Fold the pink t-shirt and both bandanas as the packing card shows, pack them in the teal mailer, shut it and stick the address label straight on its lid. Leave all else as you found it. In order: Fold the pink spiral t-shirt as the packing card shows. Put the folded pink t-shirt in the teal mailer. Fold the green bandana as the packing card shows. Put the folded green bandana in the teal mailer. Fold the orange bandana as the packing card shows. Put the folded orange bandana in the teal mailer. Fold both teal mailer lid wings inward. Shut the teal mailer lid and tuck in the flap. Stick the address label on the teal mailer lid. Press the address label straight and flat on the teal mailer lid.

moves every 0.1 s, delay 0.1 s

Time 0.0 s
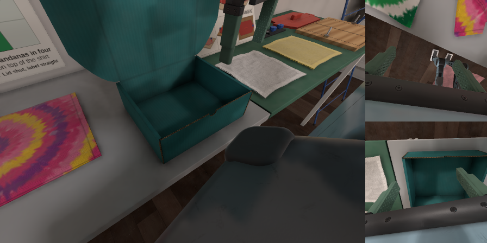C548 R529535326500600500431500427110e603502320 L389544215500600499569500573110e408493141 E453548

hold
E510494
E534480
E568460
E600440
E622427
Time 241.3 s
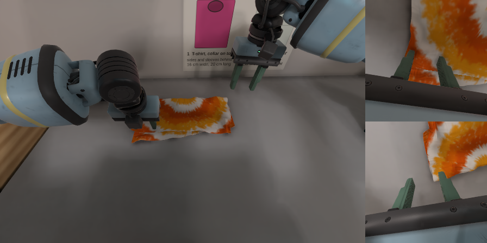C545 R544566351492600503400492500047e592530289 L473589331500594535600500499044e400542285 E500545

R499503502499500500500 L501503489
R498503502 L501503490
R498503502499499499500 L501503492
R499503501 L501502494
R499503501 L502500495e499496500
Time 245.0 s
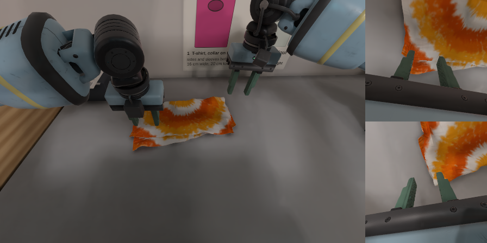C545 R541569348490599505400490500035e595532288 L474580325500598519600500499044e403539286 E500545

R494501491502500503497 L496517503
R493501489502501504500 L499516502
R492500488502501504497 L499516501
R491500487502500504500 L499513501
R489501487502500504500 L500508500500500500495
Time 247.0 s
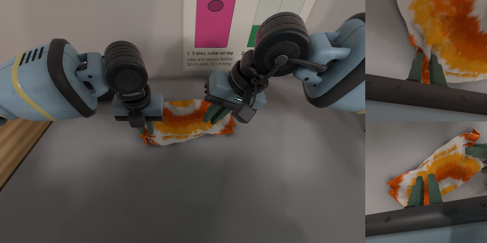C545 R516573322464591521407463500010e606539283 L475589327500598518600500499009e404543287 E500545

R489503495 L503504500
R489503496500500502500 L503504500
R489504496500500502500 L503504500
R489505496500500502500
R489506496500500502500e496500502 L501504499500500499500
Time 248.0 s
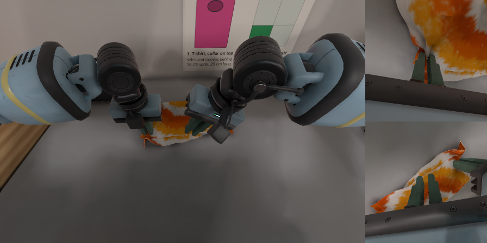C545 R505578318458588521410457500010e601542286 L475588325512597520599488500007e397545283 E500545

R493504497500500501503 L495487496503500483500
R495503498500500501503 L496489496503499486500
R496503499500500501496 L497492497502499489500
L499496499501500493500
R499501500 L500499500
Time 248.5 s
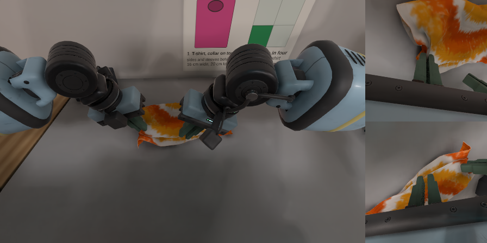C545 R502579316456587521411455500007e599543287 L473583324536590524593463500003e386549276 E500545

L500500500
hold
hold
hold
R493502501499499502500 L500500500500500499500
R486504502499499504500
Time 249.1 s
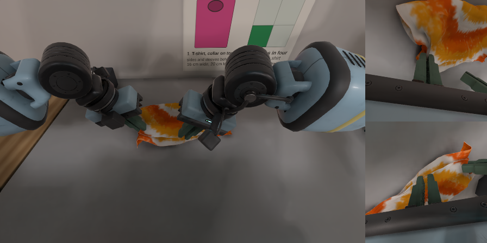C545 R500580317455587520411454500007e599544287 L473583324537590524592462499003e386549275 E500545

R480505502499499506500 L500500500500500498500
R479506503499499507500 L500500500500500497500
R480507502498499506500 L500500500500500496500
R484508502499500505500 L500500500500500496500
R490509501500500504500 L500500500500500496500
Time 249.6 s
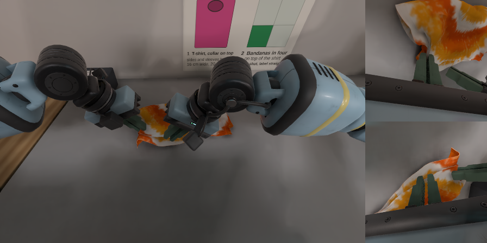C545 R490583318446582518417445500007e594549289 L473583323542587524590457499003e384550274 E500545

R496510500 L500500500500500497500
R498510500500500501500 L500500500500500497500
R498508500500500501500
R499505500
hold
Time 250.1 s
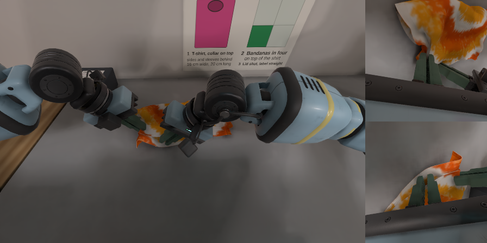C545 R489587318443580518418442500007e593553289 L473582324545586524588453499003e383551273 E500545

hold
L499500500499500499509
R501504500
L499499501500500499500
R500505500
L499498501500500498500
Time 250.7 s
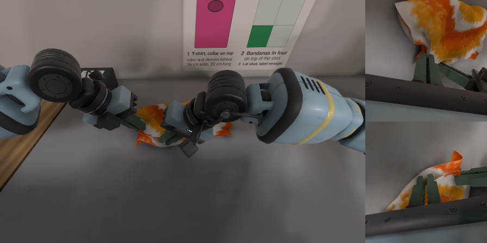C545 R489587318443580518418442500007e593553289 L473582324547585524588452499003e382552272 E500545

L498496501
L497494501500500498500
L497493501
L497493501500500499500
L496492501500500499500
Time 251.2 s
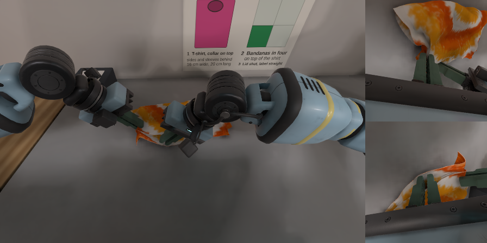C545 R489587318443580518418442500007e593553289 L472580324549584524586450499003e381551271 E500545

L496491501500500498500
L496491502
L496492502
L496493502500500499500
R501505499 L496494501
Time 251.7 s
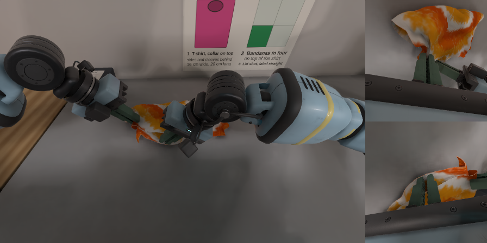C545 R488587318443580518418442500006e593553289 L470575324551583524585448499003e380550270 E500545

L497496501
hold
hold
L500500500
hold
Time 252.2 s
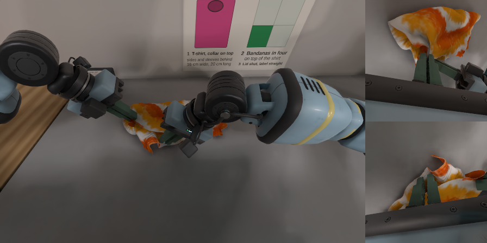C545 R489587318443580518419442500006e593553289 L469574325551582524585447499002e379550270 E500545

hold
L500498502500500500490
L500497504
L499496506500500501500
L499494508e503492504
L498492512501499502500
L496491516502499503500
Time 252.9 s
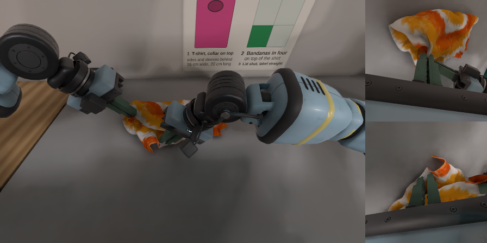C545 R489587318443580518419442500006e593553289 L468571327550583524586448499002e381547271 E500545

L495488521503498504500
L494486525504497504500
L493486529505497504500
L493487530506498505500
L493490530505497505500
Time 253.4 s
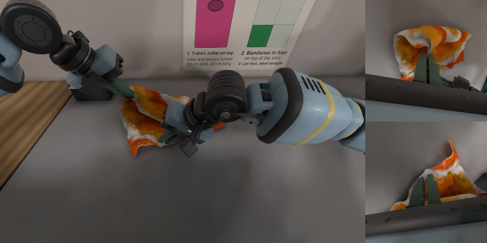C545 R489587318443580518419442500006e593553289 L465564340543584532589455500002e386542276 E500545

L494494528505497505500
L494498526505498504500
L495502525505498505500
L495505526505498505500e511496507
L495507526504498505500e510495506
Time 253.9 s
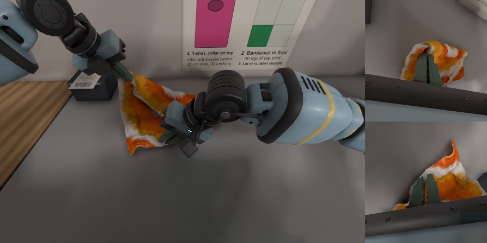C545 R489587318443580518418442500006e593553288 L462562355534585541593463500002e393540281 E500545

L495509525504499505500
L496510524504499505500
L496510522504499505500
L496509519504498504500
L497507516503498503500
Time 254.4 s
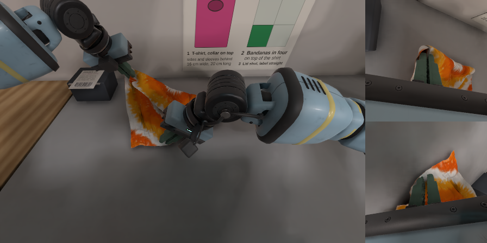C545 R489587318443580518419442500006e593553288 L460567367526584547596471499002e398540284 E500545

L498505512503499503500
L499503507
hold
hold
hold
R501502499498501498503 L499500501500500500500
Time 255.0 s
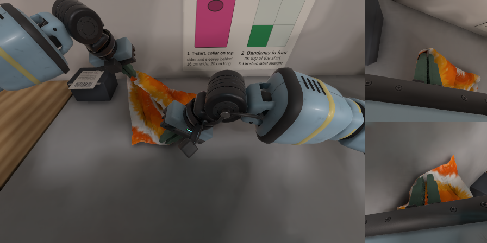C545 R489587318443580518419442500006e593553289 L459569371523584550597474499002e400541285 E500545

R502499498498502497505
R503495496498503496500 L499500500
R502491496498503496500 L500500498500501501500
R502489496497504496500 L500500497
R502489496497504496503e497485502 L500500498499502501500
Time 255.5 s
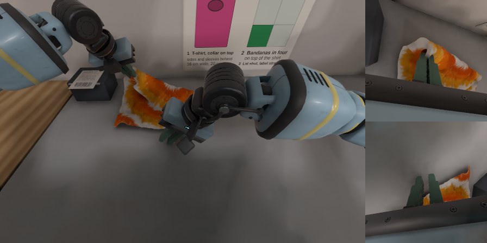C545 R490584316449584518415447507011e592549290 L459569371522584550597475499002e400541285 E500545

R502490497497505496500 L500500498
R501493497497505497500 L500500498500502500500
R501495497497505497500 L500501499500502501500
R501495497496506498504 L500501499
R500496497496508498500 L501500499499501501500
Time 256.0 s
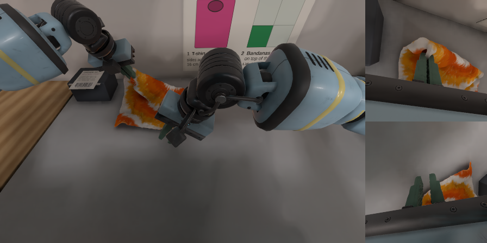C545 R490580315456588517414453518018e589544291 L459570370523584548597476496002e400541285 E500545

R499496497495509498500 L500500499499502501500
R499496498495510498500 L500500499500503501500
R499497498495511498503 L500501499
R498497497495512499500 L500501499500502501500
R498497497495513499500 L500501499500503501500
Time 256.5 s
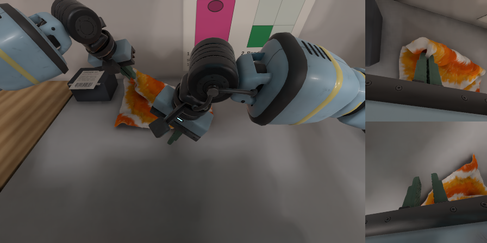C545 R490578313462591517418458539021e586541292 L459570370523585547597478492002e400541285 E500545

R499497498495514499500 L500500499500503501500
R498497498494514499503 L499500499500502501500
R497497498494515499500 L500500499500502501500
R497497497494516499500 L500501499499503502500
R497497497495516499500 L500501499499503502500
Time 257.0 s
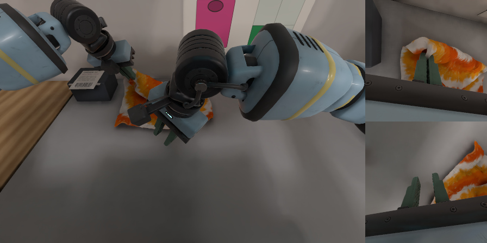C545 R489576312468593517432465564024e581538293 L459570369524586545597480487002e400541285 E500545

R497498498495516500504 L500501499500503501500
R497498498495516500500 L500501499500503501500
R497498498495516500500e492493501 L500501499500504501500
R496498498495517500500 L500500499500504501500
R496498499496517500503 L500500499500503502500
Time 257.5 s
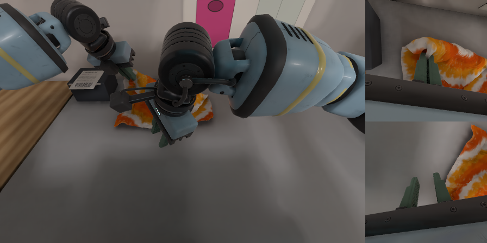C545 R487575311474595518455472585028e577535293 L459570369525587544597482481002e400541285 E500545

R496499499496516500500 L500501499500503502500
R497499499497516501500 L500501499500503502500
R497499499497516501500 L500501499499503501500
R496499499497515501503 L500500498499504501500
R496499500498515501500 L500500498500504501500
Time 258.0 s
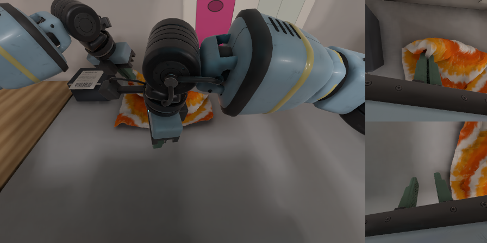C545 R485574310478596519483477596034e572534294 L459571368525588541596485475002e400541285 E500545

R497500500499514501500 L500501499500504502500
R497500500500514501500 L500501499500504502500
R496500501500514501500 L501501499500503501500
R496500501499514502500 L500500499500503501500
R496501501499514502503 L500501499499504502500
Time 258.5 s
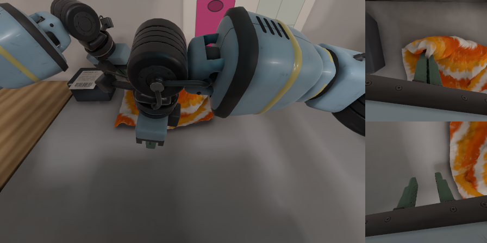C545 R483574310481595523510478597034e569533294 L459571367525588540594487469002e401541285 E500545

R496501501500514501500 L500500500499504502500
R495501502500515501500 L500501499500503501500
R495502502499516502500 L500501499500503501500
R495502502499516502500e491497500 L500501499500504501500
R495502502500515502500e492496500 L501500499500504502500e501497500
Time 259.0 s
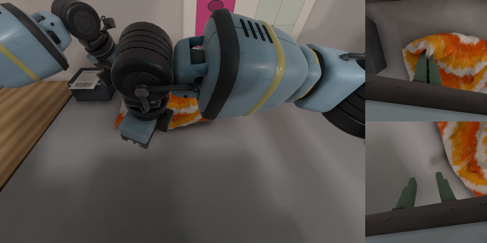C545 R480575311486595527538480590037e564532294 L459571367526589537592489463002e401540285 E500545

R495501502500515502500 L500500499500503502500
R495501502500516502500 L500500499500503501500
R495503503499516502500 L500502499499503501500
R494502503499515502500 L500501500499503501500
R495502502500515502503 L500500499500503501500
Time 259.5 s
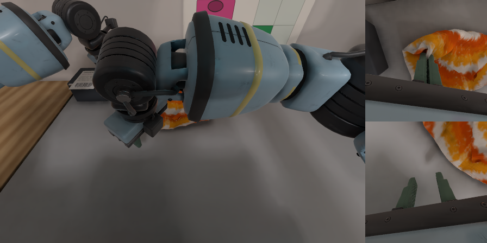C545 R478576313490595530563483575037e559532294 L459572366525590535590491458002e402540286 E500545

R495502502500515502500 L499501499500503501500
R495502502500515502500 L499501499500503502500
R495502502500515502500 L500501500500503502500
R495502502500515502500 L500500500500503501500
R495502503499514502500 L500500499500503501500
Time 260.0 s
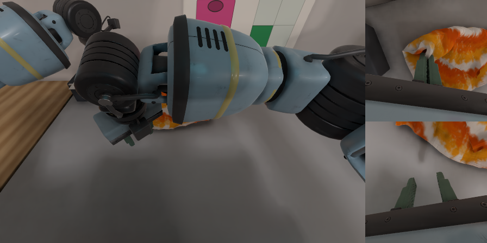C545 R475577314495595532583486554040e554532293 L459572366525591534588493453002e402540286 E500545

R495503502499513502500 L500501499500503501500
R495502502500512502500 L500501499500502501500
R496502502500512502500 L500500499499502501500
R496502502500512502500 L500500500500502501500
R496502501500511501503 L500500500500502501500
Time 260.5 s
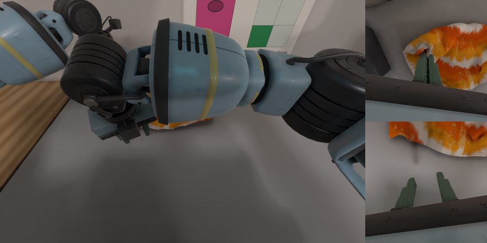C545 R472578315499595532594489533040e549533293 L459572366525591532586495449002e403540286 E500545

R497502501500510501500 L500501499500502501500
R497502501499509501500 L500500499500502500500
R497501502499508501500 L500500500500502500500
R497501501500507501500 L500500500
R498501501500506501500 L500501500500501501500
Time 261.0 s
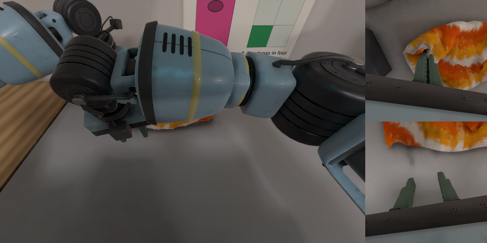C545 R471579316503595531598491518043e545534292 L459572365525592531584495446002e403540286 E500545

R498501500500505501500 L500501500500501501500
L500500500
hold
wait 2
L501500500
L503500500 B500502500
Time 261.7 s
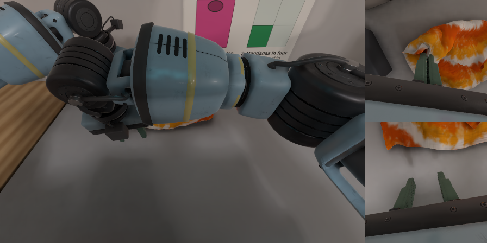C545 R470579316503595531599492513043e544534292 L459573365525592531584496445002e403540286 E500545

L506500500 B500505500
L508500500 B500508500
L509500500 B500510500
L511500500 B500512500
L513500500 B500514500
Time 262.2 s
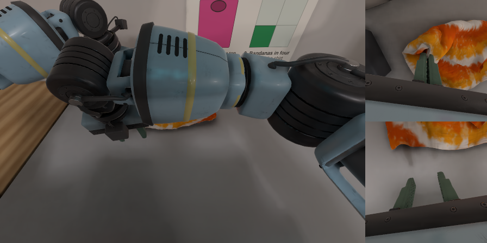C545 R470579316503595531599492513043e544534292 L463573365525592531584496445002e405540288 E500545

L515500500 B500515500
L515500500 B500515500
L515500500e510497504 B500515500
L515500500e509496503 B500514500
L513500500 B500513500
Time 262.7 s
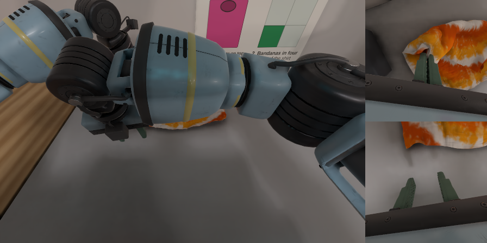C545 R470579316503595531599492513043e544534292 L471573365524592531584496445002e410539289 E500545

L512500500 B500512500
L510500500 B500510500
L507500500 B500507500
L505499500 B500505500
L503499500
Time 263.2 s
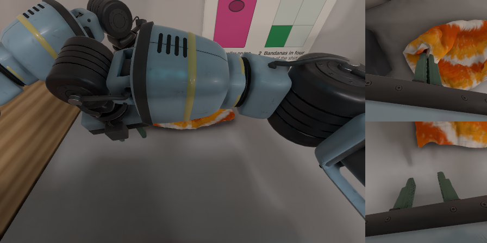C545 R470579316503595531599492513043e544534292 L476573365525592531584496445002e414538290 E500545

L501500500
hold
hold
hold
R500500504502501500500 L500499500499503501500
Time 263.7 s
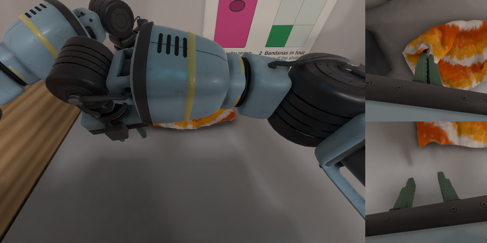C545 R470579316503595531599492513043e544534292 L477572365525592531584496445002e414538290 E500545

R501501508503501501500 L500499500499507502500
R502501511504502501500 L501498501498511502500
R502501513506503501500 L501499501497513503500
R501501515507503502500 L501498501497514503500
R502502517507503502500 L500498501497515503500
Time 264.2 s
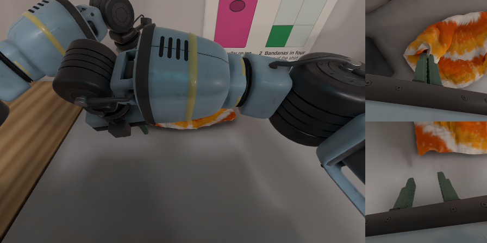C545 R471580321503592538599493509043e545534292 L477572366526594523573497432002e420537292 E500545

R502502518507503502500 L500498501497515503500
R502502518507503502500 L501498501498515504500
R502502517507503502500 L500498500498513504500
R502502516507503502500 L500498500498511503500
R502503515506502502500 L500498501498508502500
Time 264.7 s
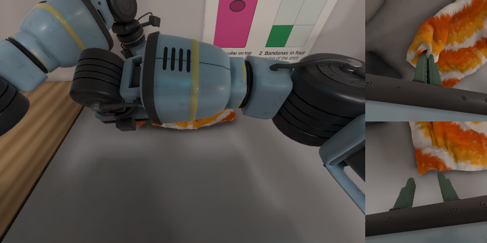C545 R472580330502587550600496503043e547535292 L477571366525596512553497415002e429534293 E500545

R502503514505502501500 L500499501499505501500
R501503512504501501500 L500500500
R500505509503501501500 L500500499500501500500
R500509507
R499512505 L500500500
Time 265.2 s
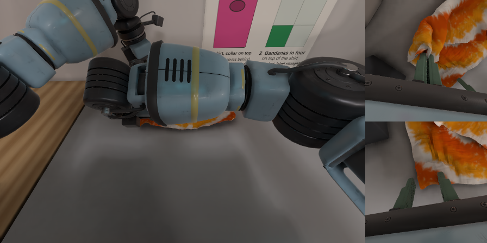C545 R473583337502583556600498499043e547536293 L477570366524597509547496412002e431534293 E500545

R498513503
R498512502
R499507501
hold
R500502500500500500497
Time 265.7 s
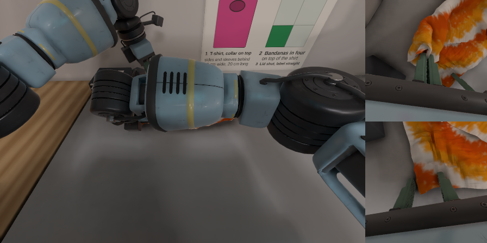C545 R472588339502583556600498499043e546539293 L477570366524597509547496412002e431534293 E500545

R500502500499500500496
hold
R500502500500500500497
R501502500
R501502499500500500497
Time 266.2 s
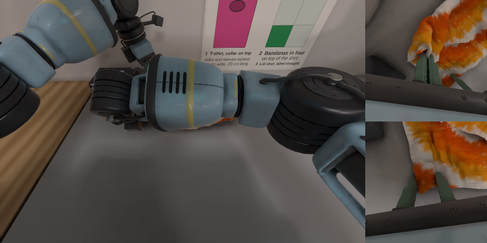C545 R472588339502583556600498499037e546539293 L477570366524597509547496412002e431534293 E500545

R502502500
R502502500499500500497
R503502500
R503503500499500500497
R503502500
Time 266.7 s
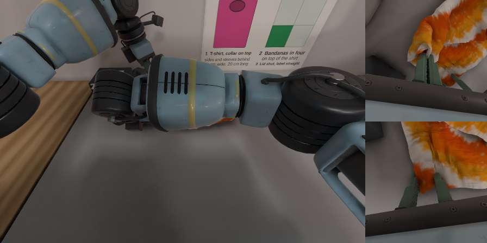C545 R473588339503583556600498499027e547539293 L477570366524597509547496412002e431534293 E500545

R503502500500500500497
R503502500
R503503500499500500497
R503503500
R503503500500500500497
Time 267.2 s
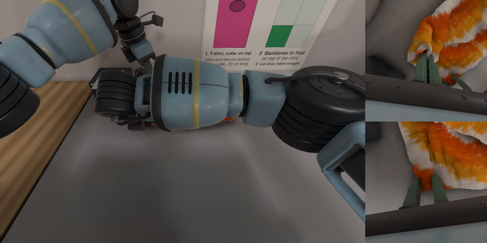C545 R474588339502583556600498499021e548539293 L477570366524597509547496412002e431534293 E500545

R503503500
R504503500499500500497
R504503500
R504503500499500500497
hold
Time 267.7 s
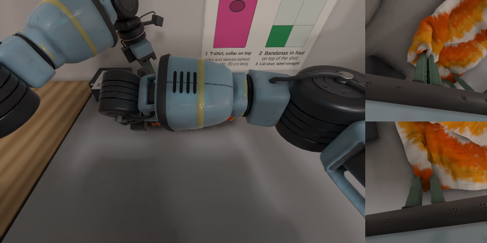C545 R476587339502583556600498499012e550539293 L477570366524597509547496412002e431534293 E500545

R502503500500500500497
hold
hold
R500503500499500500494
R500503500499500500494
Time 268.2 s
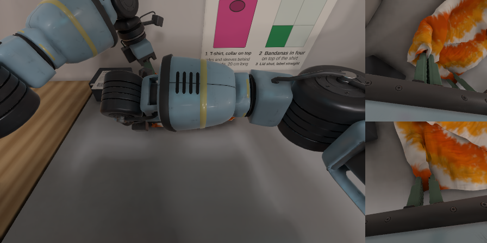C545 R476587339502582557600498499009e550539294 L477570366524597509547496412002e431534293 E500545

R500503500499500500495
R500503500499500500495
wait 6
R500502500
hold
hold
hold
hold
R502498499499498501500 L500498500501501500500
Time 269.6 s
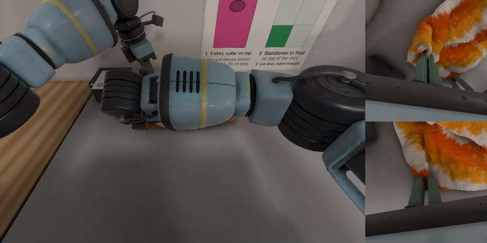C545 R476587339502583556600498499008e550539294 L477570366524597509547496412002e431534293 E500545

R504493498499497501500 L500496500502501500500
R506488497498496502500 L500493499503501500500
R508486496497496502500 L500491498504501500500
R508486496497495502500 L499490498504501500500
R508487497497495502500 L500491498504501500500
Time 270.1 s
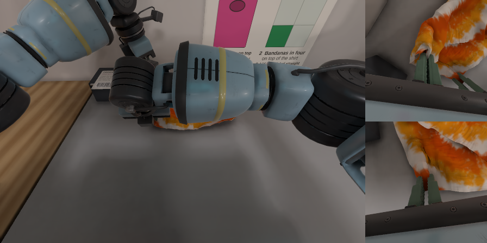C545 R480582337495585553600501507008e558536294 L477567366524596514546502411002e427533293 E500545

R507488498498496501500 L500493499503501501500
R505491498499497501500 L500495499502501501500
R502495498 L500497499501501500500
L500499500
hold
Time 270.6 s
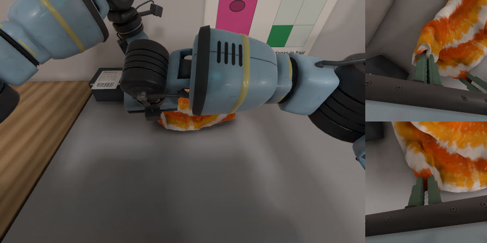C545 R482578336491586551599503512008e562535294 L477564365524596517544505411002e425532292 E500545

hold
R505496500500497499500 L500496498501501500500
R511491499501494499500 L500491496503502501500e492494498
R515487498501492499500 L499487495504502501500e490491498
R517486496501491498500e521490498 L499486495504502501500
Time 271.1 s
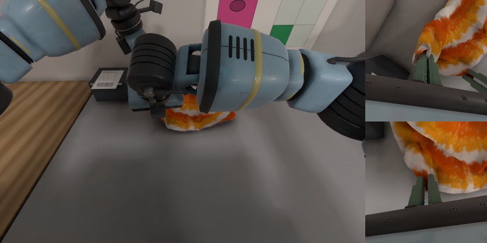C545 R486574335489585551598502519008e567533294 L477560364523595520542509410002e422530291 E500545

R519483496502489497500e525487496 L499483494504503501500
R521481497503488497500 L500481493504504501500
R523481496502487497500 L500480493505504501500
R524480496502487497500 L499480493505503501500
R524478497503487496500 L498478492505503501500
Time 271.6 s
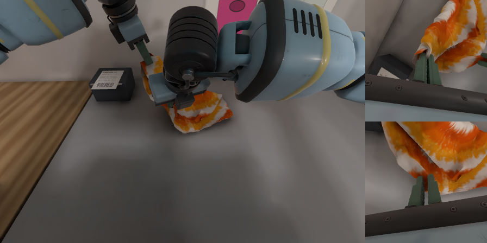C545 R497565333482584551591495541008e582528291 L476551360523593527537517409002e417526290 E500545

R524477497503486496500 L498478491506504501500
R524476497503486496500 L499478491506504502500
R524476497503487496500 L500478491505503502500
R523476498503488496500 L499477491505503501500
R521475499503488496500 L499477490506503501500
